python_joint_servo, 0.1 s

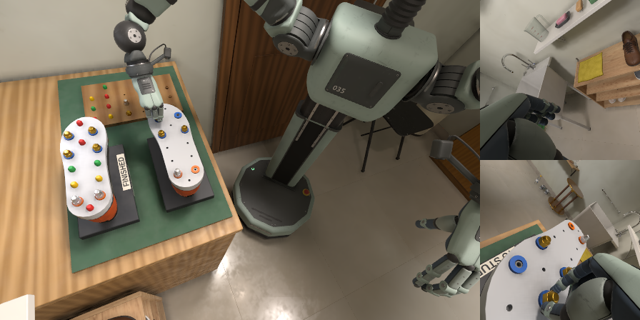R joints 150 38 -52 95 -53 -39 -76, 381 -476 190, 0 0 -100, 66 75 0, 4, tips 12 27 104, 13 51 106, 6 37 55, -8 34 50. L joints 150 21 49 97 56 -18 -17, 546 135 379, 0 0 -100, -100 0 0, 81, tips 13 10 103, 18 -89 104, 3 -89 105, -11 -90 102. Torso joints 809. Base. Camera 750 -158 737, -53 -8 -84, -38 91 15
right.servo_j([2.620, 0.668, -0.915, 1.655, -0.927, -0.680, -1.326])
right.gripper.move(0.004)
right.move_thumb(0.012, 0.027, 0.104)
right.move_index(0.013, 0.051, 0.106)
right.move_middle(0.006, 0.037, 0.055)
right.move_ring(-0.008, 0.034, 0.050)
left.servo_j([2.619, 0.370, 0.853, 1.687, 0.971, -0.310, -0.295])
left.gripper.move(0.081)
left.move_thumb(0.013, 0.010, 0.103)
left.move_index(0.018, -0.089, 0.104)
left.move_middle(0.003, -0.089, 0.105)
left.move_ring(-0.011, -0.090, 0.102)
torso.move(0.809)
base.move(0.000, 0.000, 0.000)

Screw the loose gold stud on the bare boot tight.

right.servo_j([2.706, 0.567, -0.978, 1.898, -0.783, -0.345, -1.120])
right.gripper.move(0.000)
right.move_thumb(0.015, 0.039, 0.101)
right.move_index(0.015, 0.039, 0.102)
right.move_middle(0.006, 0.037, 0.053)
right.move_ring(-0.008, 0.034, 0.048)
left.servo_j([2.619, 0.371, 0.853, 1.688, 0.970, -0.309, -0.296])
